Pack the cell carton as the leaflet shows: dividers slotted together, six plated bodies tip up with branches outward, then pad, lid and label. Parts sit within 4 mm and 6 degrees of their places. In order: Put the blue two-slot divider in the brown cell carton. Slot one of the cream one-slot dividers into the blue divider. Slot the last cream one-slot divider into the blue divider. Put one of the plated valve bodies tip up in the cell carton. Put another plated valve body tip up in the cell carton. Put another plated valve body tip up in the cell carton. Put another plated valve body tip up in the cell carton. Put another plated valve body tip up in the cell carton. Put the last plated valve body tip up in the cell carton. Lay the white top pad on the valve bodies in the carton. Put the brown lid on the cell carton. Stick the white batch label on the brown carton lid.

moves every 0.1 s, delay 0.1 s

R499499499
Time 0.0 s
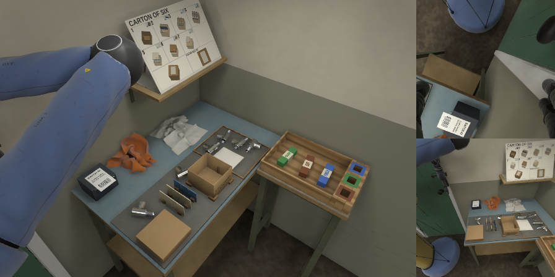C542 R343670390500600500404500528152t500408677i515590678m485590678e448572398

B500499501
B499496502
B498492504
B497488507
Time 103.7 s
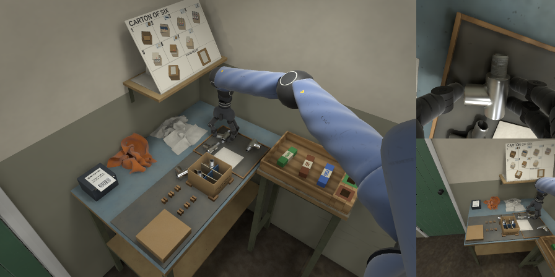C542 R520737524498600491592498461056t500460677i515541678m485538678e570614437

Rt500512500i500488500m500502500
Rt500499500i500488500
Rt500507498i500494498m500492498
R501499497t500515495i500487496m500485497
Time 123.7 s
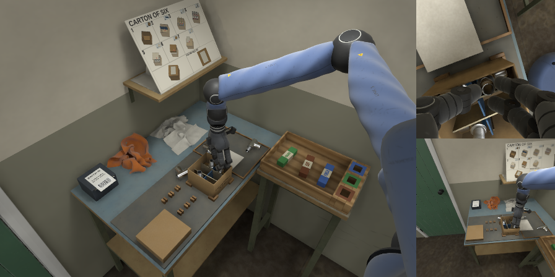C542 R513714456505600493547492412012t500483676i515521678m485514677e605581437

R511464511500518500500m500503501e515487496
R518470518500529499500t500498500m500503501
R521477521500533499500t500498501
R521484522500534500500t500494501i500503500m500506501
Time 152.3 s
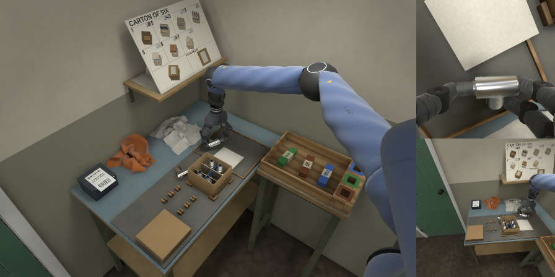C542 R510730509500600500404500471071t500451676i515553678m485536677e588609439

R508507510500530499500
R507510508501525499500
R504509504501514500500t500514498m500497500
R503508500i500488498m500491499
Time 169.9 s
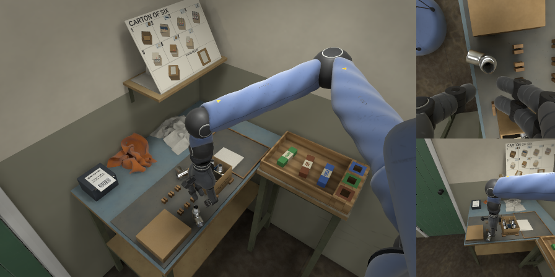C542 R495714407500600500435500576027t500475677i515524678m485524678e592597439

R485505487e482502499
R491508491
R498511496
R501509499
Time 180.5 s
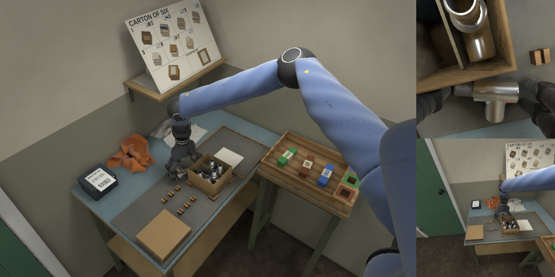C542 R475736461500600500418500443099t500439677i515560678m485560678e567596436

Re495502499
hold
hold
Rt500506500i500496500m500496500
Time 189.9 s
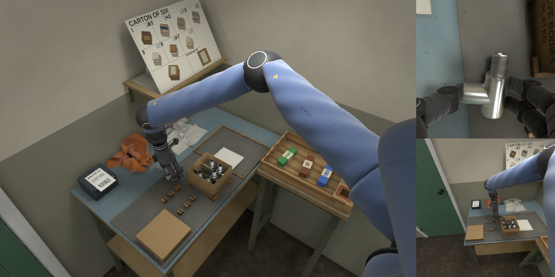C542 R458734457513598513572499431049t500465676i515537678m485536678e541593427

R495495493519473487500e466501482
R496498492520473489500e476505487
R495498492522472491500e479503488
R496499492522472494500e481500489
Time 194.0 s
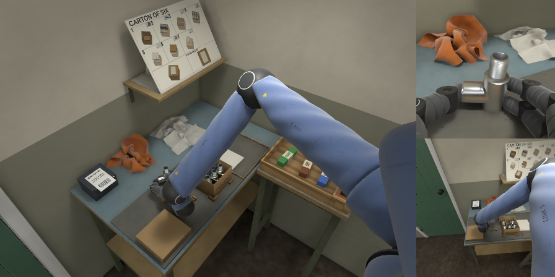C542 R454736449461540583590500543051t500462677i515536677m485536678e539607427

R500499498t500498500i500503500m500503500e507504503
Rt500497500i500505500m500504500
Rt500493500i500508500m500507500
Rt500493500m500507500
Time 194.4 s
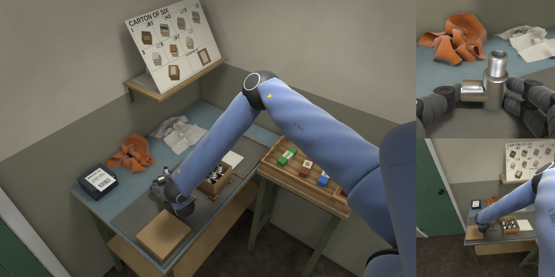C542 R454736449461540583590500543058t500459677i515539677m485539678e542609428

Rt500495500m500505500
Rt500499500
Ri500501501
R500497499
R500492498e508500503
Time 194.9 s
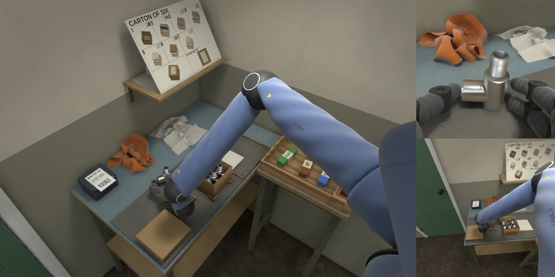C542 R454736449461540583590500543069t500453677i515545678m485544678e542609428

R501486498e519502508
R505479500
R507473502499500499500
R506475501493500496500e528482510
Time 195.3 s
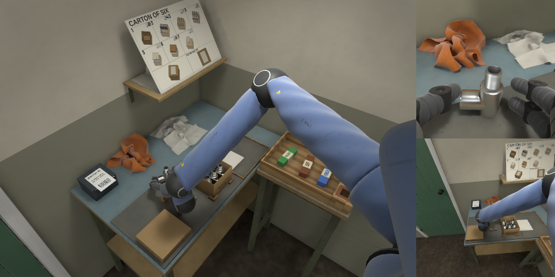C542 R455729450461541582590500543069t500453677i515545678m485544678e549609431

R504481497486500494500e542490513
R503485497482500492500e540494512
R501487497479499490500t500504500i500496500m500496500e530488508
R500488496478499489500t500512500i500488500m500488500e519482504
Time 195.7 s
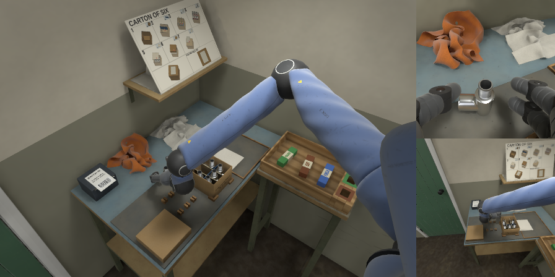C542 R457721449468565568590500543067t500454677i515544678m485544678e566603436

R499488495478499490500t500512500i500488500
R499487496478500490500t500513500i500487500m500488500
R501489497477500489500t500512500i500488500m500488500
R501489497477499489500t500506499i500495499m500496500
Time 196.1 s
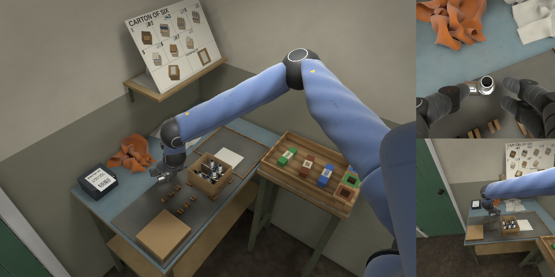C542 R458718447479588543590500544037t500470677i515529679m485529678e570596436

R500489497478499489500t500503500i500497500m500498500
R500489497478500489500t500504499i500496499m500497499
R499490496478500489500t500511497i500491498m500491498e479497495
R500492497482500491500t500503499i500498499m500498499e475491493
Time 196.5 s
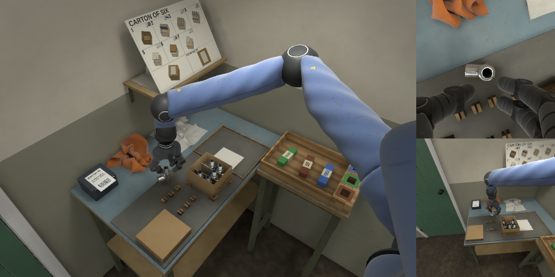C542 R458714446494599512589500545024t500477676i515523677m485524677e566593435

R499494498488500494500t500498501i500501501m500500501e477489493
R500496498493500496500e484494495
R500497498t500497501
hold
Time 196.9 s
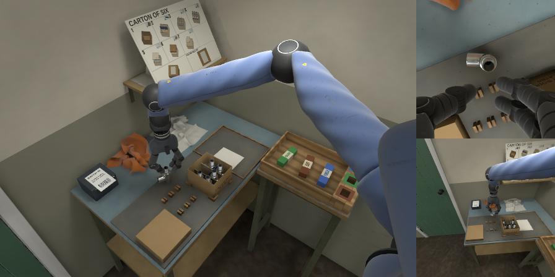C542 R458713445501600500589500545026t500475676i515524678m485524678e560589433

hold
R498501503
R495503508501499500500
R493504512501499501500
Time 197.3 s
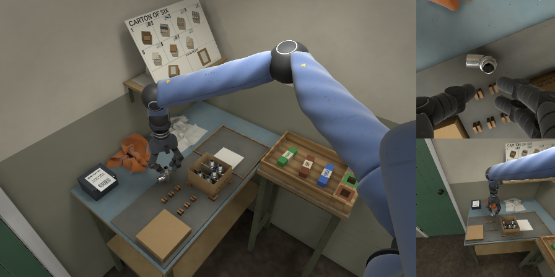C542 R458713446501600500589500546027t500475677i515524678m485524678e559589433

R492504513
R494505511501499500500
R496506507
R498507503
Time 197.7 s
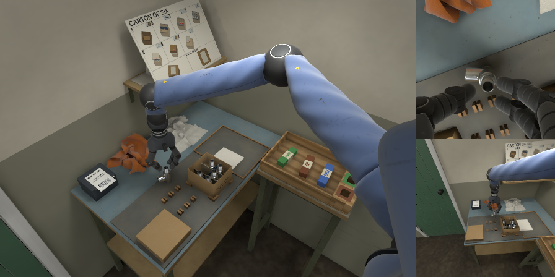C542 R455716452500600500588500547027t500475677i515524678m485524678e556591432

R500508500
R500507498
R500504498
R500501499
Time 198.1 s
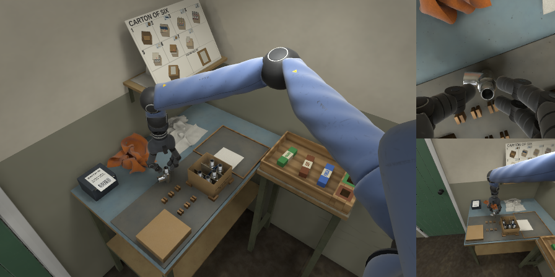C542 R455720453500600501588499547027t500475677i515524678m485524678e554594432

hold
Rt500504500i500495500m500495500
Rt500510500i500494500m500489500
Rt500507500i500494500m500495500
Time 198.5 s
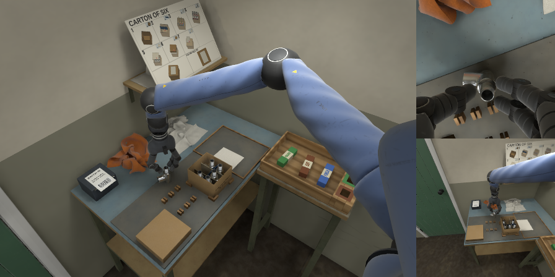C542 R455720453500600501588500547023t500477677i515522678m485522678e554594432

Rt500505500i500494500m500494500
Rt500501500i500499500m500498500
Rt500506498i500496498m500494498
Rt500510496i500494497m500491497
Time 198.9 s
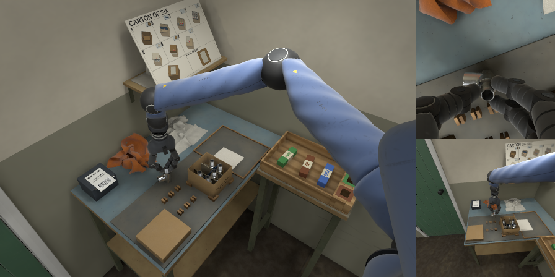C542 R455720453500600501588500547012t500482677i515516678m485516679e554594432

Rt500513495i500492497m500490496
Rm500490496
Rt500510496i500495498
Ri500496499
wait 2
R500491498
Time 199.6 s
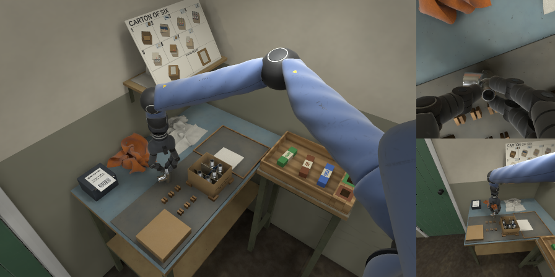C542 R455720453500600501588500547008t500484676i515514677m485516678e554594432

R501482498
R505466499500504500500t500510496i500494498m500490496
R510453499500509500500t500512495i500493497m500488495
R519449499500515500500t500513494i500492497m500487495e521469501
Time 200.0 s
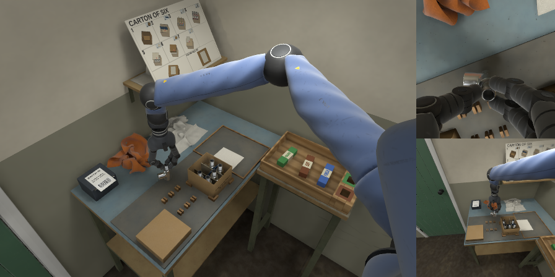C542 R456710453500600501590500543008t500484676i515514677m485516678e559587433

R528454500499522500500i500493497e526467501
R535462501499529500500e531470501
R541472501499533500500e536477502
R544480501500535499500e540489504
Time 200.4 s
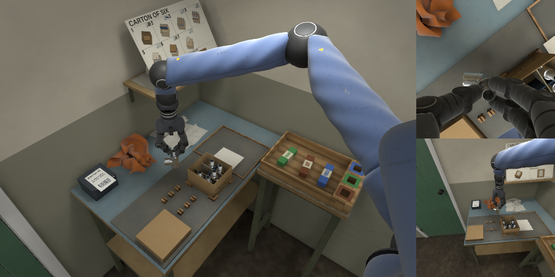C542 R470692453499600501600501507007t500485676i515513677m485515678e576573434

R545487501500536499500e539489502
R545496501499536499500e538495502
R543502500499535499500e538507504
R533510500499527500500e528512504
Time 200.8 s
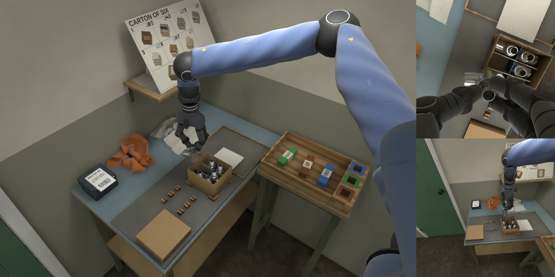C542 R490689455500600501588500453007t500485676i515513677m485515678e594571435

R520514500500516500500
R508509499500507499500
R501501498
hold
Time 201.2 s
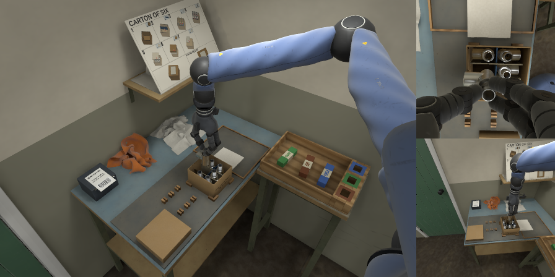C542 R498694455500600500576500435007t500485676i515513677m485515678e599574436

hold
hold
hold
R501501499500499500500
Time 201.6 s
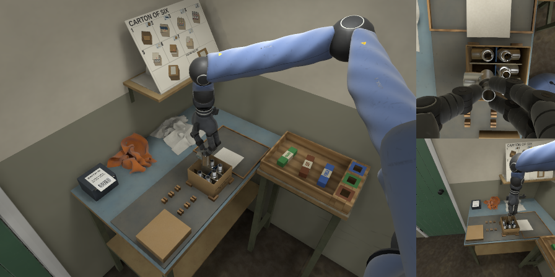C542 R498694455501600500576500436007t500485676i515513677m485515678e599574436

R501504499499498499500
R501510499499498499500
R500516498
R500519498
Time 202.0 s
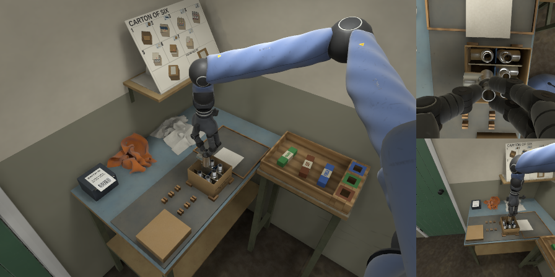C542 R498698455502600499578498437007t500485676i515513677m485515678e597577436

R500519498
R500520498
R500522498
R500523499
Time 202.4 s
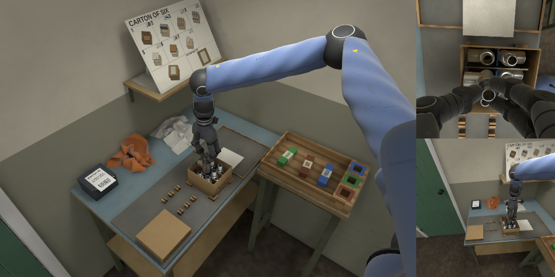C542 R498708455502600499578498437007t500485676i515513677m485515678e596583438

R500523499e494513502
R500517499
R500510498
R501506498
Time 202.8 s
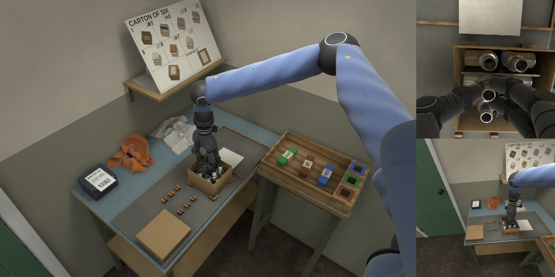C542 R498717455502600499578498437007t500485676i515513677m485515678e594586438

R500503498
R500500498
hold
R500500499
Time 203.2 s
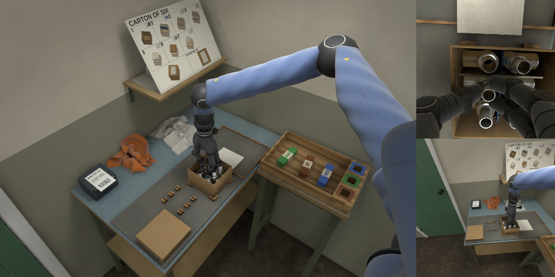C542 R498719455501600499578498437007t500485676i515513677m485515678e594588438

hold
R500501498t500510496i500495498m500490496
Rt500503499i500498500m500496499
R500502498t500499500i500501500m500501500
R500501499t500498500i500502500m500502500
R500500499t500498500i500503500m500503500
Rm500502500
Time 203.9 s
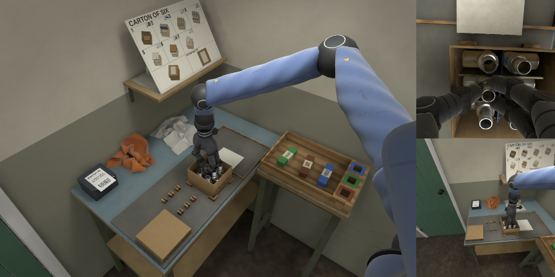C542 R498720455501600499578498437010t500483676i515514677m485517678e594588438

hold
R500498498
hold
R500497499
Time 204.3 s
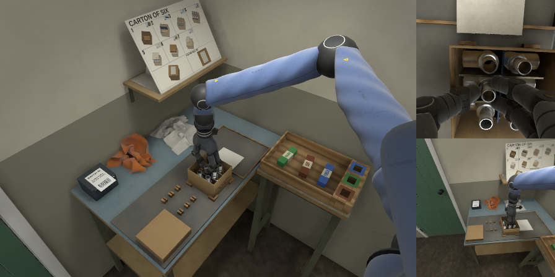C542 R498720455501600499578498437013t500482676i515516677m485518678e594588438

R499490499
R500480499500501500500
R501470499500505500500i500499500
R503466501500511500500i500501500
